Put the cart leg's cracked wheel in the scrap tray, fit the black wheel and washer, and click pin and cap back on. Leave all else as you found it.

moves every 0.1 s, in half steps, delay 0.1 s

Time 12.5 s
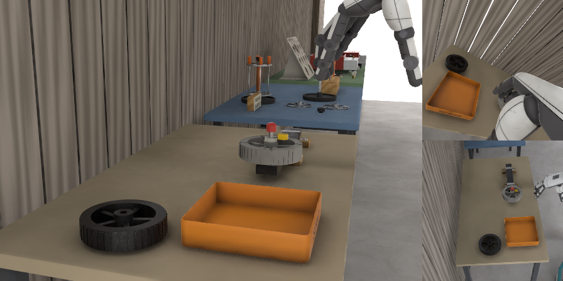C514 R568527467500600500417500556136t521485675i530648677m506649678r482650673l460647646e667455375

hold
R497502510500504500500t500506501i500494501m500494500r500494500l500496502
R490508526500510500500t500511501i500489501m500488500r500488500l500492504
R480514546500516500500t500511501i500488501m500488500r500488500
R472518562500522500500t500512500i500489500m500488500r500488500
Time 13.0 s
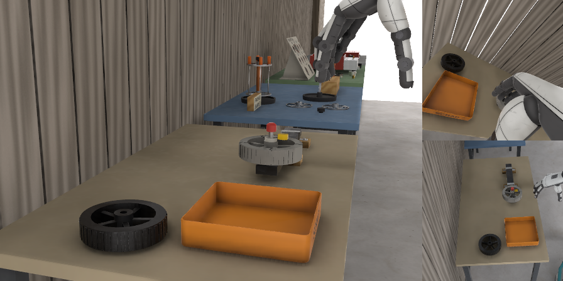C514 R566528473500600499421500561121t521495677i530637678m506638678r482638673l460640649e663454379

R470522572502526501500t500512500i500489500m500488500r500488500l501497502
R468522576502528501500t500512500i500490500m500488500r500488500l501496502
R468522576502530501500t500512500i500489500m500488500r500488500
R468522576503530499500t500511500i500489500m500488500r500488500l500494503
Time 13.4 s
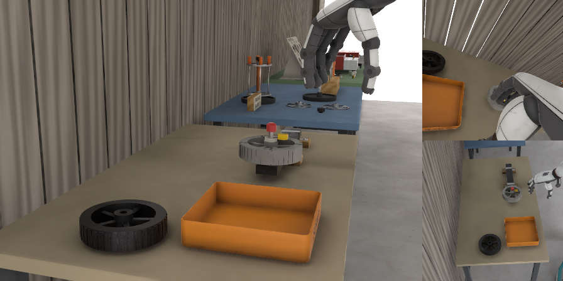C514 R559534489500600498436501576092t521510677i530623678m506623678r482623673l461636652e653453391

R467522577504528500500t500510500i500489500m500488500r500488500l500492503
R467520577504528502500t500510500i500489500m500489500r500489500l500491503
R467520577504530502500t500509500i500495500m500495500r500495500l500490501
R467522577504530500500t500502500i500495500m500496500r500497500l499492500
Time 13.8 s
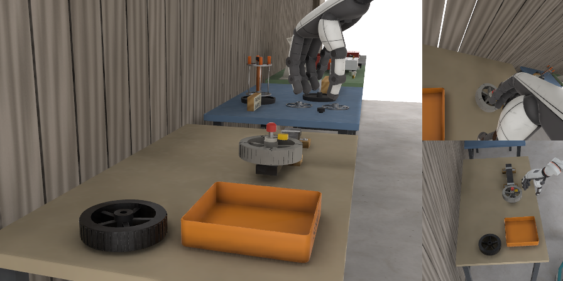C514 R552539506500600498454501589065t521523677i530610678m506609678r482610673l461623656e641456404

R466522575504528500500t500502500l499493499
R468520576504528502500t500503499i500496499l500493499
R469520574504528502500t501517498i500490499m500495499
R469522574503528499500t500502500i500499500m500499500l500498500
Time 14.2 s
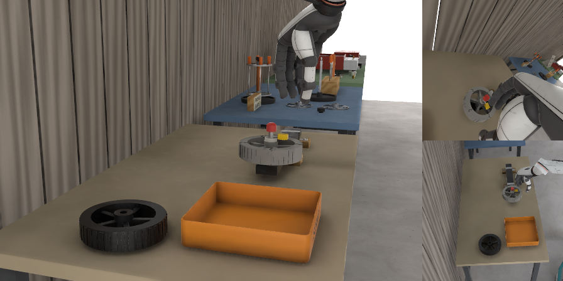C514 R545544523500600499474501596055t522529676i530604678m506606678r482609673l461612655e629463417

R470524572503528499500t500496501i500503500m500501500l500499500
R472524568504526502500
R475524561504522502500i500503500
R480526550503518499500
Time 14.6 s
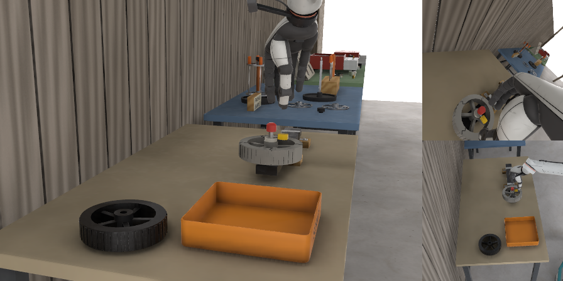C514 R539550538500600499493501600060t522526677i530607678m506607678r482609673l461611655e617474429

R486528533503514499500
R493526514
R499516502
hold
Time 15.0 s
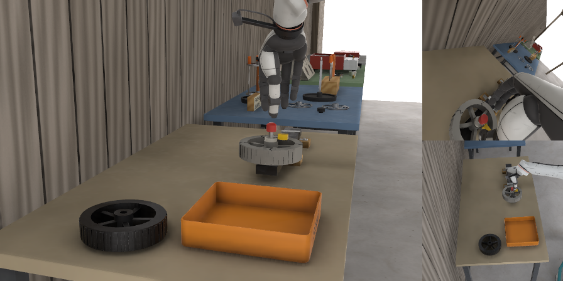C514 R537556543500600499499501600061t522526677i530608678m506607678r482609673l461611655e612479434

R501500498502500501500
hold
Rt500501500r500499500
R502506501t500506500i500495500m500495500r500495500l500495500
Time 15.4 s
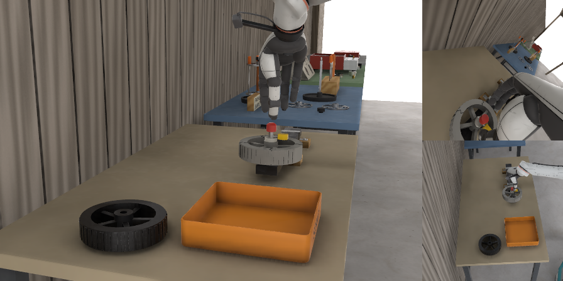C514 R537556543500600500499500600060t522526677i530608678m506607678r482608673l461611655e613479433

R503520504r500495500
R502532505t500505500i500495500m500495500r500495500l500495500
R501532503t500504500i500495500m500495500r500495500l500495500
R503528499t500504500m500495500r500495500l500495500
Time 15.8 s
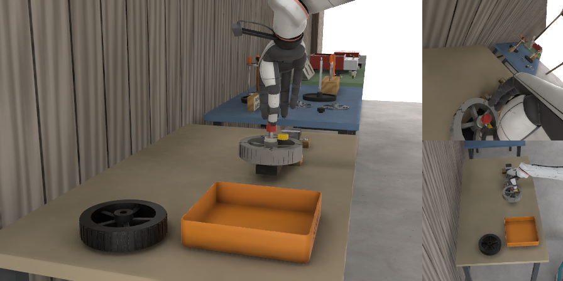C514 R537563544500600500499500600048t522532677i530601678m506601678r482602673l461605655e612481435

R503524499t499504500i500495500m500495500r500495500l500495500
R503518499t499505500i500496500m500495500r500495500l500495500
R501508498t500505500i500495500m500495500r500495500l500495500
Rt500505500i500495500m500495500r500495500l500495500
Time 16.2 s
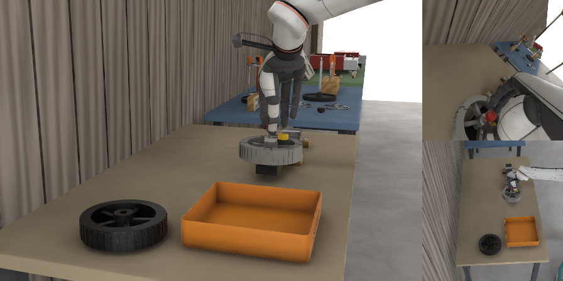C514 R537567544500600500499500600036t521538677i530595678m506594678r482595673l461598655e611481435

Rt500505500i500495500m500495500r500495500l500495500
Rt500505500i500495500m500495500r500495500l500495500
Rt500505500i500495500m500495500r500495500l500495500
Rt500505500i500495500m500495500r500495500l500495500
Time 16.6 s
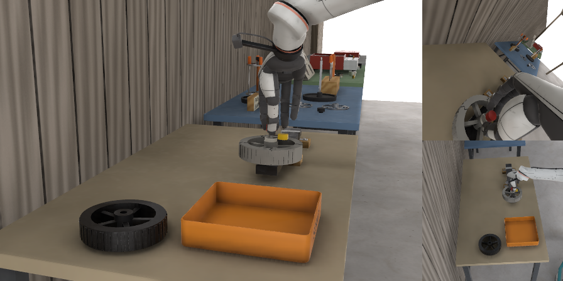C514 R537567544500600500499500600023t522544677i530589678m506588678r482589673l461592655e611481435

Rt500505500i500495500m500495500r500495500l500495500
Rt500505500i501500500m500501500r500495500l500495500
Rt500505500i500501500r500495500l500495500
Rt500502499i500497499m500498499r500496500l500496500
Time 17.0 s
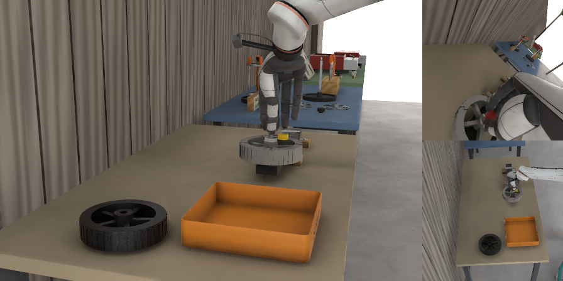C514 R537567544500600500499500600017t522549677i530588678m506587678r482582673l460585655e611481435

Rt502521492i499485496m500490497
Rt505540482i498475491m501485494
Rt507551473i498470487m501483492
hold
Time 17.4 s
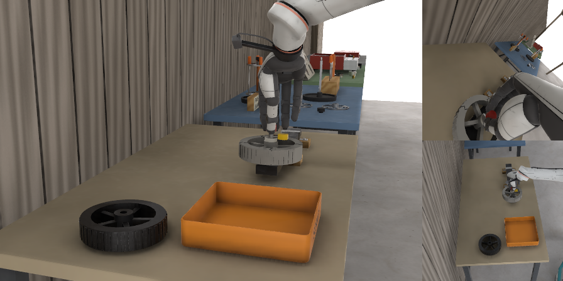C514 R537567543500600500499500600011t522552676i530585678m506585678r482580673l460583655e611481435

Rm501483492r500499500l500499500
Rt506548475
hold
hold
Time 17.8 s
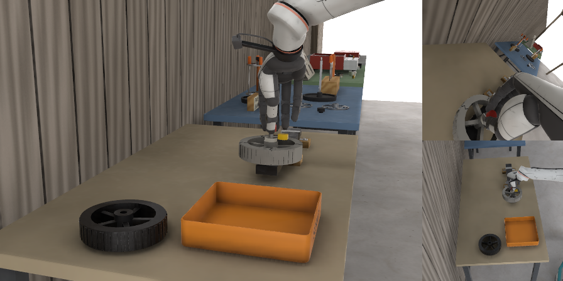C514 R537567543500600500499500600010t522553675i530584678m505585678r483579673l460582655e611481435

R502492501
R502486501
R502480501
R502474501
R502468501
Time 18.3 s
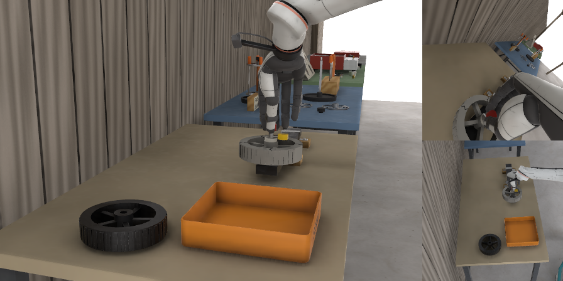C514 R537564543500600500499500600010t522554675i530585678m505585678r483579673l460582655e612481434

R502474501
R503472499
R504466497
R502472496
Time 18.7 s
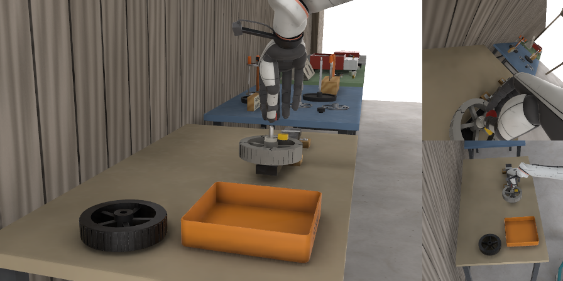C514 R537558544500600500499500600010t522554675i530585678m505585678r483579673l460582655e612480434

R501486498
hold
hold
hold
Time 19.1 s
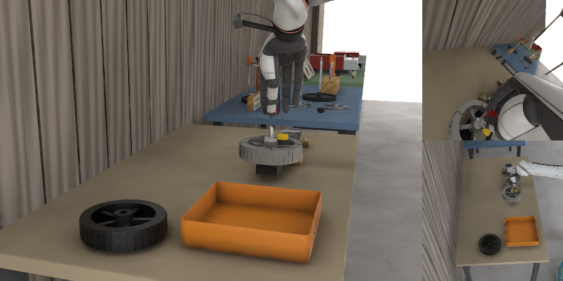C514 R537557544500600500499500600010t522554675i530585678m505585678r483579673l460582655e612480434

hold
hold
R504496497
hold
Rt505546476i498470487m501482492
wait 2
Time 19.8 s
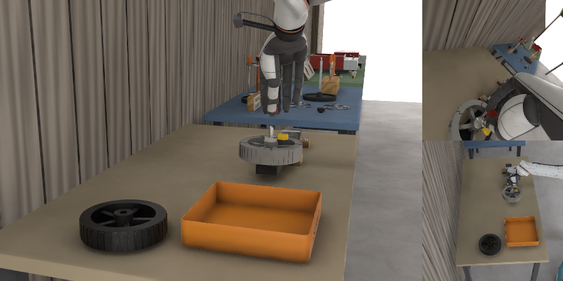C514 R537556544500600500499500600008t522556675i532584678m504586678r483579673l460582655e613479434

R483504485t504541479i496473488m503483492
R463512471t503535484i496476490m503484493
R440520458t501528488i496480492m502486494
R426524451t500522492i496483494m501487495
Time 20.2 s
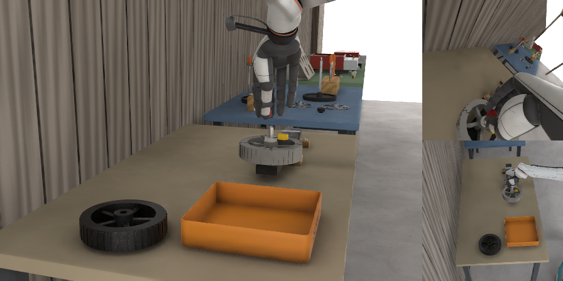C514 R529559539500600500499500600009t522555675i532584678m505587679r483579673l460582655e609481433

R419526446t500515495i497487496m501489496
R420526444t500514496i498488496m501490496
R424528446t501513496i498489496
R425534449t501513496i498490497
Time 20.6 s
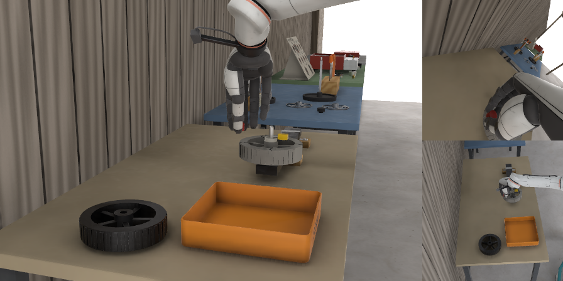C514 R512565527501600500499500600011t521552676i531583678m505586678r483579673l460582655e599489430

R431544454t501512496i499491497m502492496
R439552460i499492497
R453562469t501511497
R467568477m501492497
